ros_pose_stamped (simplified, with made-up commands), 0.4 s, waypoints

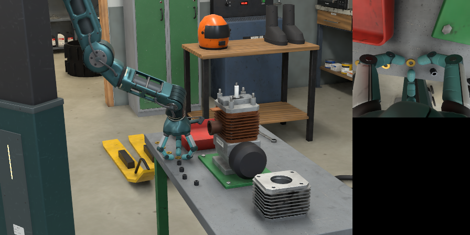R 338 -205 -1, 0 0 -100, -85 -52 0, 31, tips 0 -24 136, 21 12 136, -21 12 137. Base. Camera -1030 -1163 664, 78 55 -30, 57 -82 -3
pose: {position: {x: 0.3378, y: -0.2045, z: -0.0008}, orientation: {x: 0.872, y: -0.489, z: 0.003, w: 0.001}}
gripper: {position: 0.0314}
thumb: {thumb_x: 0.0000, thumb_y: -0.0241, thumb_z: 0.1360}
index: {index_x: 0.0208, index_y: 0.0120, index_z: 0.1364}
middle: {middle_x: -0.0207, middle_y: 0.0120, middle_z: 0.1366}
base: {forward: 0.0000, left: 0.0000, turn_left: 0.000}

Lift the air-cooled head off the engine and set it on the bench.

pose: {position: {x: 0.3378, y: -0.2045, z: 0.0261}, orientation: {x: 0.872, y: -0.489, z: 0.003, w: 0.001}}
gripper: {position: 0.0313}
thumb: {thumb_x: 0.0000, thumb_y: -0.0235, thumb_z: 0.1362}
index: {index_x: 0.0215, index_y: 0.0124, index_z: 0.1364}
middle: {middle_x: -0.0203, middle_y: 0.0113, middle_z: 0.1365}
